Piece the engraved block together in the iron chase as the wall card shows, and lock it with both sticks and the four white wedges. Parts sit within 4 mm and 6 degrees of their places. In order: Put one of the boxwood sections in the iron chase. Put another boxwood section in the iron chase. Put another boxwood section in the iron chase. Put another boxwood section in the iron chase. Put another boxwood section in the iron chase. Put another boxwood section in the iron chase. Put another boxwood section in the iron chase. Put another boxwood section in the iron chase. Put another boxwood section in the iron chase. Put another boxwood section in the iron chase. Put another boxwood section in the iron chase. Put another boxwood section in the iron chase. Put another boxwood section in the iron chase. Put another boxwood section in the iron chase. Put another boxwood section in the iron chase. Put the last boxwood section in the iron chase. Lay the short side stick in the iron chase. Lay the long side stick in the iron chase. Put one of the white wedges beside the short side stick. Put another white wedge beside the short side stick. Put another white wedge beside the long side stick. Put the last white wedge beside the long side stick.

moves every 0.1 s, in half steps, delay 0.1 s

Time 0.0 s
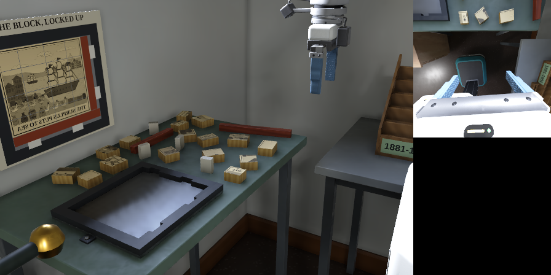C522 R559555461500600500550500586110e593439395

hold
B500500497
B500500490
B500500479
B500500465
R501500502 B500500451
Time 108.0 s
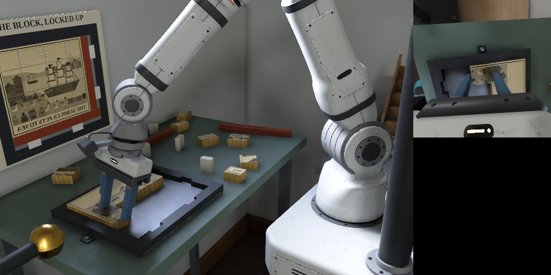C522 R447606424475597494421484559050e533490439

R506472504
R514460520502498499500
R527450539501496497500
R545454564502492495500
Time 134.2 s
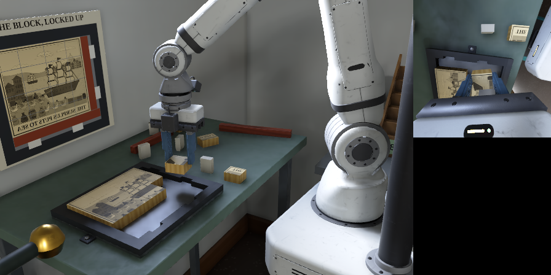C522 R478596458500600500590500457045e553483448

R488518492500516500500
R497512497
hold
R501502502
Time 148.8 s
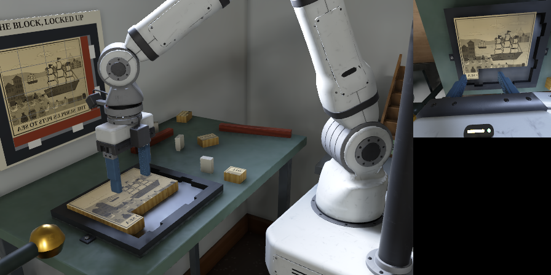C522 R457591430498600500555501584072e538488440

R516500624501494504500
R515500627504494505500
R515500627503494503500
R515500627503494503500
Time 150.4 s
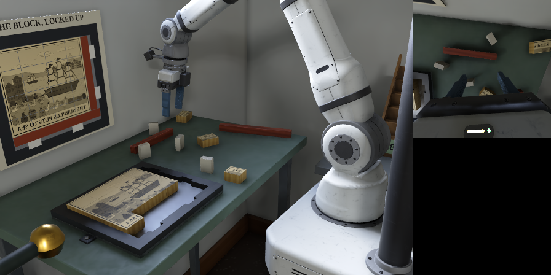C522 R470591539488599503539502592072e539492477

R513504627503494503500
R513508627503494503500
R514514623503494503500
R512522613504494505500
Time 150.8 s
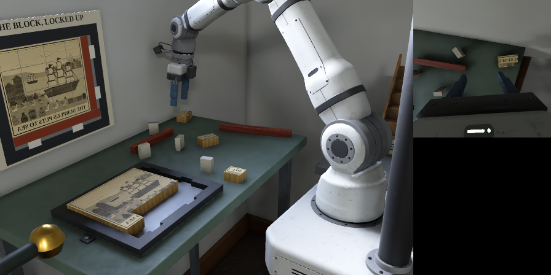C522 R474592566486599504535501594072e536501492

R510530590
R507530566503498501500
R503524537
R501518515
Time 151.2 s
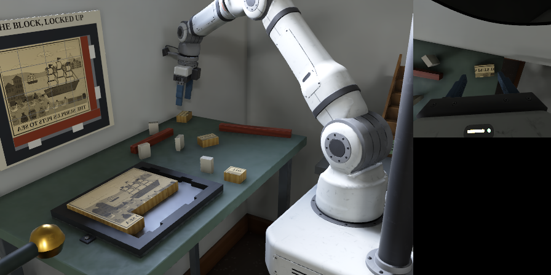C522 R476598584484599505533500595072e534511505

R501510502
R500504500
hold
hold
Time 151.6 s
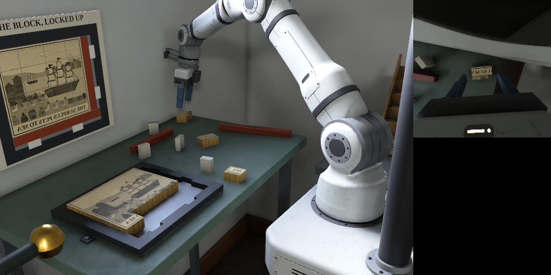C522 R476600585484599506533500594072e533513507

hold
R501514497
R501528497
R502534499
R502534499
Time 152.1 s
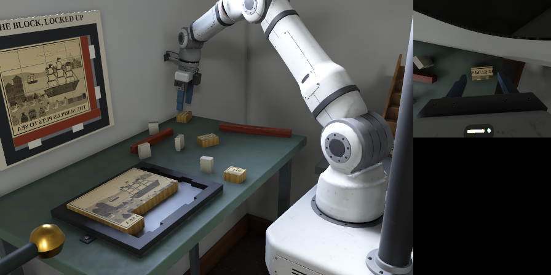C522 R476603585484599506533500594072e533513507

R500532500
R500524500
R500512500
hold
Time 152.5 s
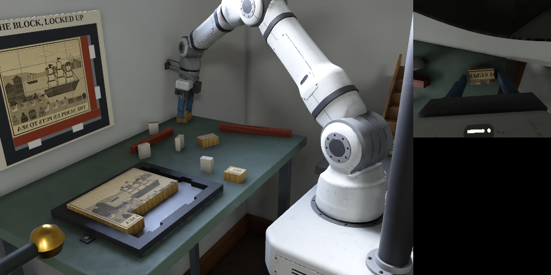C522 R476610585484599506533500594072e532515509

hold
hold
R500498500500500500476
hold
hold
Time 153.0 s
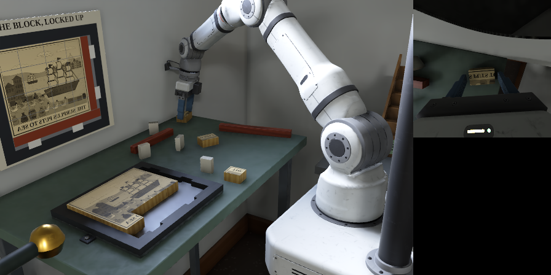C522 R476610585484599506533500594071e532516509

hold
hold
hold
R500488500
R500466500
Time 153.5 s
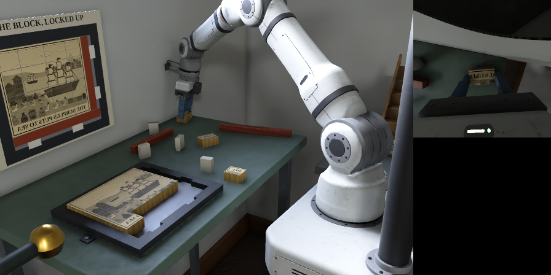C522 R476610585484599506533500594057e532516509

R500440496500498500500
R500416487500494500500
R499414468501484497500
R498428443503470497500
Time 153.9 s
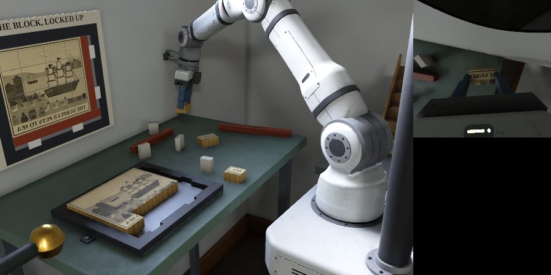C522 R476598584484599505531500595057e534512506

R494454415504456494500
R493480389505444490500
R493496377505436490500
R493500372503432490500
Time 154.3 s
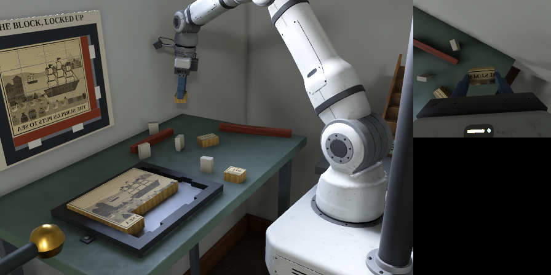C522 R475588567487599504501496600057e537501493

R495500372501432491500
R492500371501432491500
R490500371501432491500
R493500372499430492500
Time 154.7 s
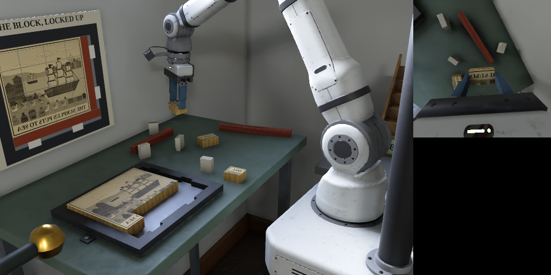C522 R473588539492600501452495587057e539493478

R493500372497430493500
R493498372496432495500
R492498371496432495500
R490500371495432493500
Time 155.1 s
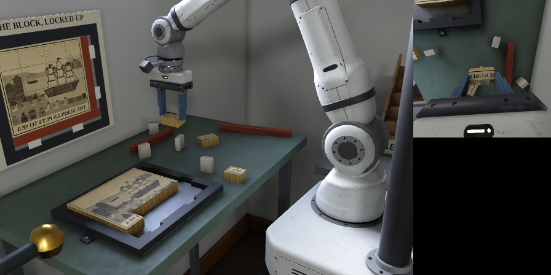C522 R471588511498600499414499552057e543488466

R491500373493432494500
R491500373492432496500
R492498371492432496500
R490498371492432496500
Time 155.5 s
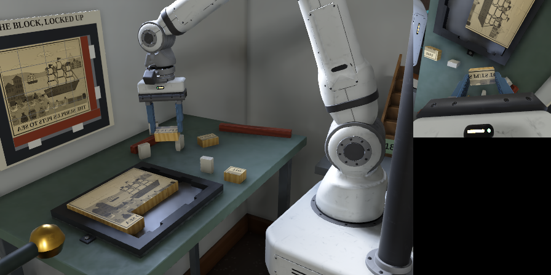C522 R470588484503600496400504503057e545486456

R490502371490432495500
R490506371488432496500
R489516374489434498500
R489528378487438499500
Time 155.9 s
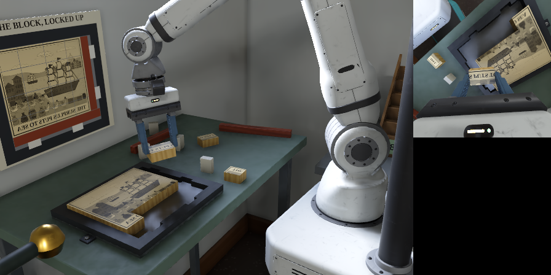C522 R468588456509599493412505453057e544486449

R491538395489446500500
R491542420491458499500
R495540446494472500500
R497532474496486500500
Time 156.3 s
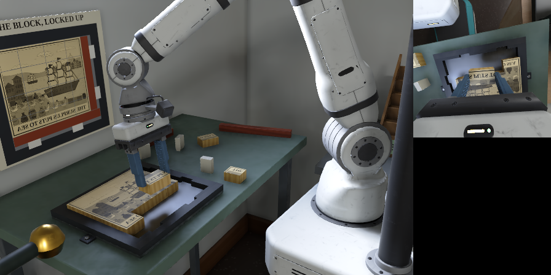C522 R466596434514599491438502422057e537488443

R499520492
R497508499
R498502501
R500500500
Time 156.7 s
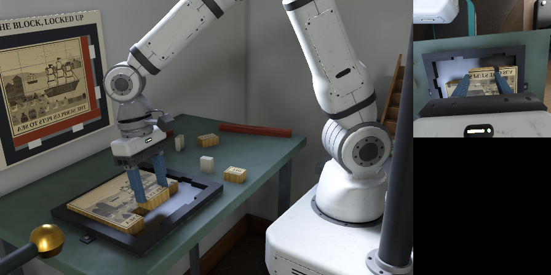C522 R466601430515598490443500418057e534489442

hold
hold
R498510501501500502500
R496520501
R498526501
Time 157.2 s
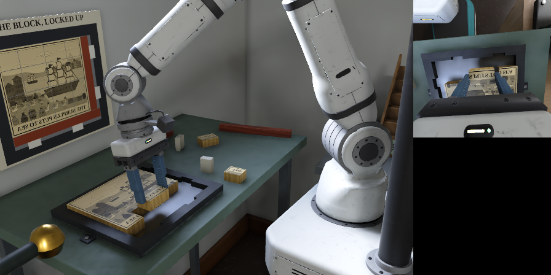C522 R466602430514599490443500418057e534489442

R498528501
R498522501
R496514501
R497508503
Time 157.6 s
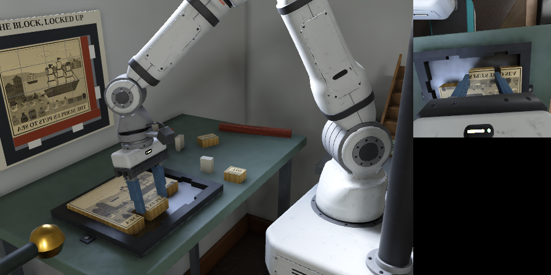C522 R465607431514599491443500418057e530491442

R497504503
R498502501
hold
hold
R500500500
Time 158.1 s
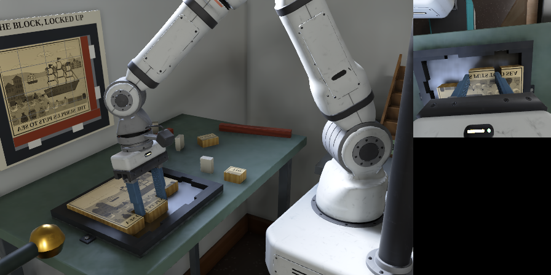C522 R465608431514599490443500418057e529491442

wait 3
R500500500500500500510
R500500500500500500505
hold
hold
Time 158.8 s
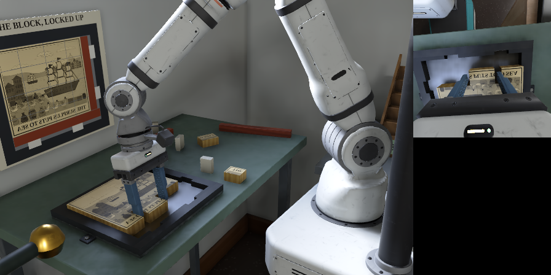C522 R465608431514599490443500418063e529491442

R500498500497500503500
R498496501490502508500
R498492501485504510500
R497492499483504511500
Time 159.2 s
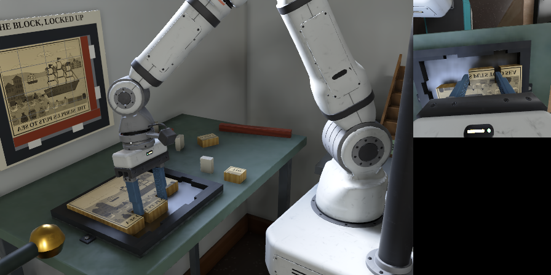C522 R465608431510598486442494419062e530491443

R495494493486502509500
R491498488
R490500485
R491500486
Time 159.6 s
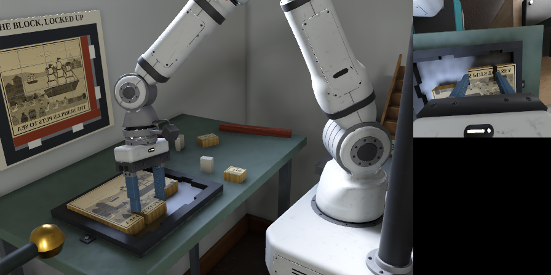C522 R463607429505597478442485420062e533490444

R492500490
hold
R499500496
hold
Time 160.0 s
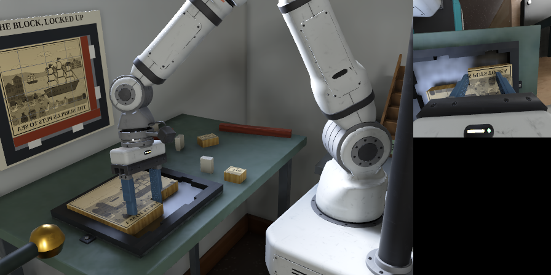C522 R462607427505597478442485420063e531490443

hold
R500496500
R501492504
R502484506
R503474507500504500500
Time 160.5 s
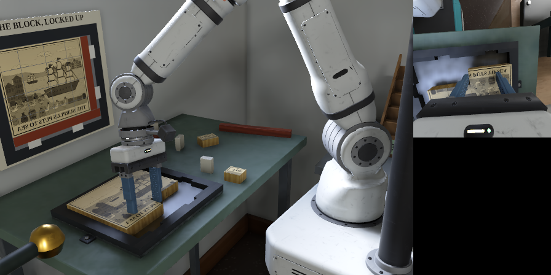C522 R462606428505597478442485420062e532490443

R508462522502514499500
R516454543503526497500
R525458572505542492500
R531470595508554488500
